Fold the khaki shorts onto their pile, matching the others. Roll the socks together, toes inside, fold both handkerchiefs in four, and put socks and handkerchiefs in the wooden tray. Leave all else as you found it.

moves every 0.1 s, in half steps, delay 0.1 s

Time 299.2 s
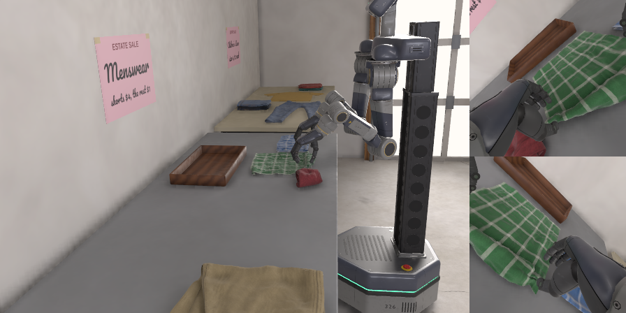C517 R574634720493600501401493511039t515520624i521574626m504574625r487574622l473576609e645628769 L563634664493600502597507476040t515480624i521426625m504426625r487426622l472424610e648630680

R479490505500504500500t500495500i500505500m500504500r500504500l500505500 L479490505t500505500i500496500m500496500r500495500l500495500
R469492505500504497500r500504500 L470492503500498500500t500503500
R465494507500504497500t500495500i500504500m500504500r500505500l500504500 L465492504t500504500i500496500m500496500r500496500l500496500
R465494507 L464494505501498498500
R466496505500502500500t500496500i500503500m500504500r500503500l500503500 L466496505501496498500t500504500i500496500m500496500r500497500l500497500
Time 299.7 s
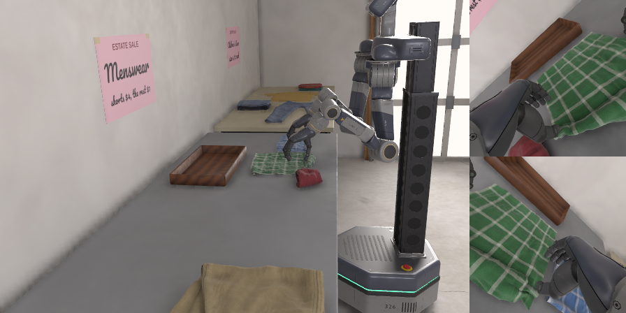C517 R565632721495600501401495514053t515513624i521581626m504580625r487581622l473583609e638625766 L554632665495600502597505478052t515487624i521420625m504419625r487419622l472417610e642629661

R469500505500502500500r500502500 L470500503498496499500
R472504507498504499500t500497500i500503500m500503500r500503500l500503500 L472504504t500503500i500497500m500497500r500497500l501497500
R475508507 L472508504500498500500
R475512504500502500500t500498500i500503500m500502500r500502500l500502500 L475512504500498500500t500502500i500498500m500498500r500497500l500498500
R476516505501502498500 L478516503498498499500
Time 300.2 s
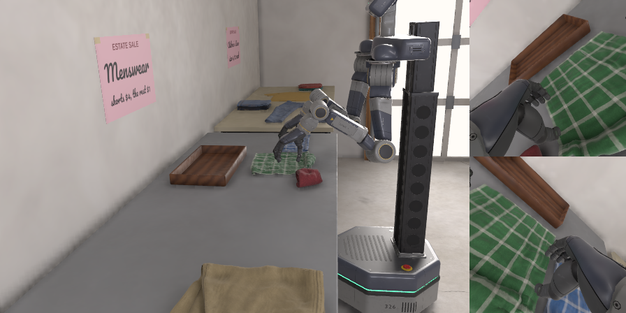C517 R558633722496600501401496516060t514509624i521584626m504584625r487585622l473587609e635624764 L546633665496600501598504480059t515490624i521416625m504416625r487415622l473413610e637627654

R478520506500502497500t501498500i500502500m501502500r500502500l500502500 L478520503t500502500i500498500m500498500r500498500l500499500
R478524506498502499500 L476522505501500498500
R481522506t500499500m500501500 L480520503501498498500
R490512503 L492512501
L500502503499500502500
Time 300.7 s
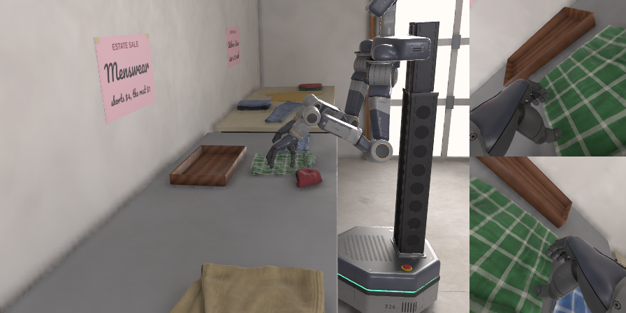C517 R551639723498600501402498518064t515508624i521586626m504586625r487587622l473589609e633623764 L540639666498600501598502482063t515492624i521414625m504414625r487413622l472411609e634626651

L503498502
hold
R502502501 L503502500
R502510501 L502510501
R502516501 L502516501
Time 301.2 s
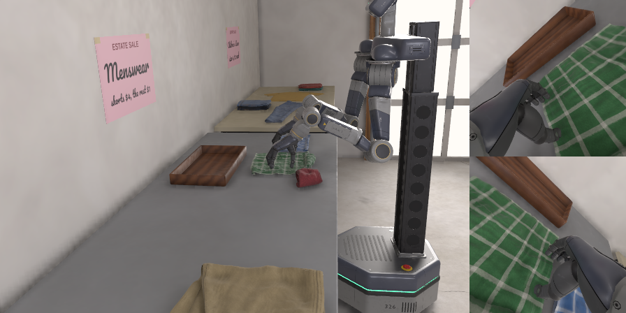C517 R551640723497600501402497518064t515507624i521586626m504586625r487587622l473589609e633623764 L540640666498600501598503481063t515492624i521414625m504414625r487413622l472411609e634626652

R502518501 L502518501
R503518502 L502516501
R503514502 L502514501
R502510501 L502510501
R502508501 L503506502
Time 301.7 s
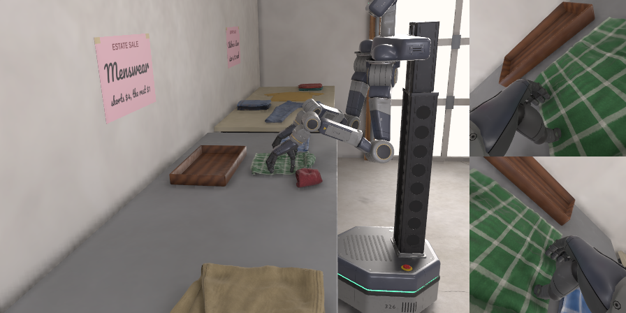C517 R551644723497600501402497518064t515507624i521586626m504586625r487587622l473589609e635624765 L540644666497600501598503481064t514492624i521414625m504414625r487413622l472411609e636627655

L503506502
R502510501t501500500 L502506501t501501500
Rt501502500r500496500l500496500 Lt501500500i500501500m500501500r500501500l500499499
Rt501507500i500498500m500498500r500494500l500494500 L499506502
R500508503t501504500i500497500m500497500r500498500l500498500 Lt501498500m500500501r500504500l500503500
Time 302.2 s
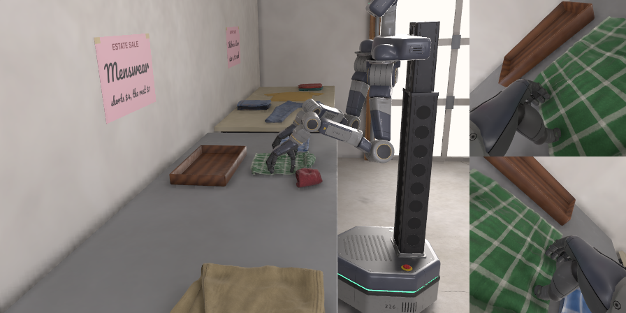C517 R551644723498600500402498518064t514507624i521586626m504586625r487585622l473586610e634624765 L540644666498600500598502481063t514492624i521415625m504414625r487414622l473412610e636627655

R498508503t501506500i500498500m500499500r500497500l500498500 L499506502t501492500i500504500m500501500r500506500l500505499
Rt501502500m500499500r500501500l500499500 L497506500t501487500i500506500m500502500
R498508503t501504501i500499500r500496500l500496500 L496506502t502484499i500507500m500504499r500503500
R498508503t501509500i500497500m500498500 Lt501485499i500506500m500504499r500503500l499501499
R498508503t501515500i500494500m500497500 L498506503t500502500i500499500m500503500r500501500l499500500
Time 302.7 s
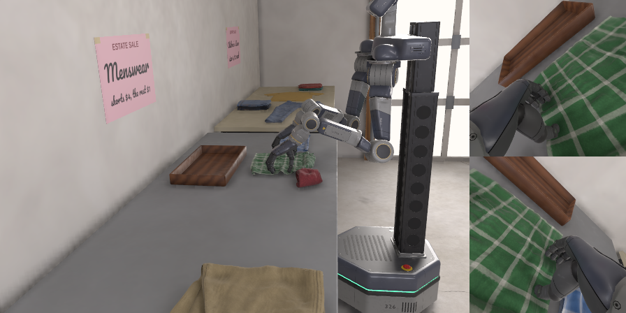C517 R550644723498600500402498518061t514507624i521583626m504584625r487580622l473582609e634624765 L540645666498600500598502481048t515482623i521422625m504417625r487420622l473418609e635626654

R498508503t501512500i500496500 L498504503t500506501i500499500m500503500
R498508503t501502500m500497500r500501500l500501500 L497504500t500508502m500502501
Rt501503500i500497500r500495500l500495500 L499504502t500504501m500499500r500502500l500502500
R499510504t501508499i500495499m500497499 L499506502t500497500i500503500m500501500r500505500l500505500
R498508503t501509499i500495499 Lt501491499i500505500m500502500
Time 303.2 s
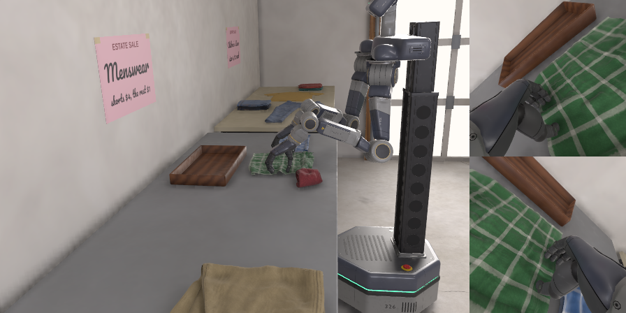C517 R550644723498600500402498518046t515516624i521576625m504579625r487575622l473577609e633624765 L538644666498600500598502481047t515483624i521422625m504420625r487423622l472421609e634626653

Rt501513498i500494499m500496499r500497500l500498500 L499506502t501487499i500507500m500503500
R498508503t501506500i500497500m500497500r500497500l500497500 L496506502500500503500t501488498i500506499m500503499r500502500l500502500
R498508503t501507499i500496499m500496500r500497500l500497500 Lt501491499i500505500m500504500r500504500l501504500
R498506503t500502500i500498500r500497500l500497500 L498504503i500504500m500504500r500505500l501505500
R498506503502502501500t500494502i500503501m500498501r500501500l500501500 Lt500498500m500503500
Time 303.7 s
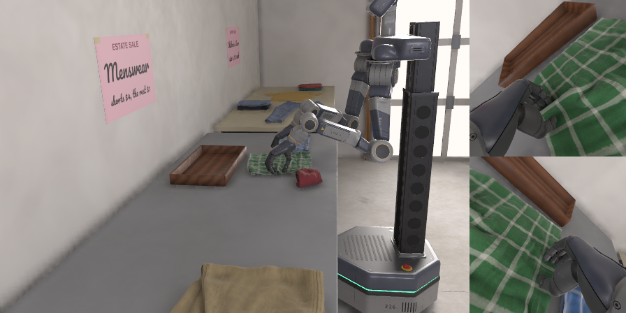C517 R549645724497600500402497518030t516527622i521570624m504574624r487571622l473573609e633624765 L538645666497600500598503482027t516469622i521430625m504425625r487428622l472426609e634626653

Rt499494502m500501501r500501500l500501500 L499504502m500503500r500504500l500504500
R500506503502500501500t500500501i500499500m500500501r500498500l500498500 L499504502t499502501
R500508503t500506499i500495499m500499499 L499504502
R499508504t501509498i500493499m500497499r500497500l500497500 L499504502m500501500r500502500l500502500
R498508503t500506500i500497500r500498500l500498500 L498504503t500499500i500501500m500502500
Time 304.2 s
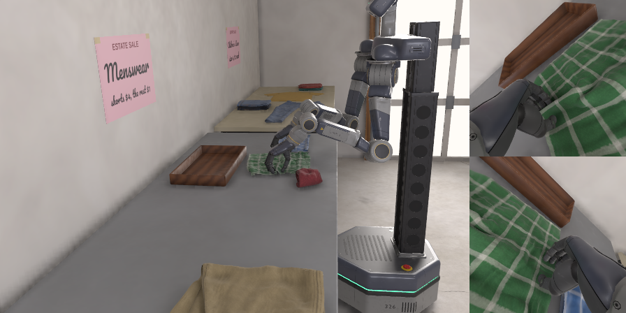C517 R548644724497600501402496518027t515529623i521569625m504573625r487569622l473571609e633623765 L537645667496600501598504481023t516468623i521433625m504428625r487433622l473431609e634626653

R498506503499500502500t500505499i500497500m500498500l500498500 L496504502502500501500t500497500i500503500m500502500
R498506503t500505499i500497499m500497500r500498500l500497500 Lt500494499i500504499m500503500r500501500l500501500
R498506503502500501500i500496499m500497500r500498500 L499504502t500493499i500504499r500501500l500501500
Rr500498500l500498500 L499504502499500502500t500494499i500504500m500503500r500502500l500502500
R500504503t500502500i500498500m500498500r500498500l500498500 L499502502i500503500r500502500l500502500
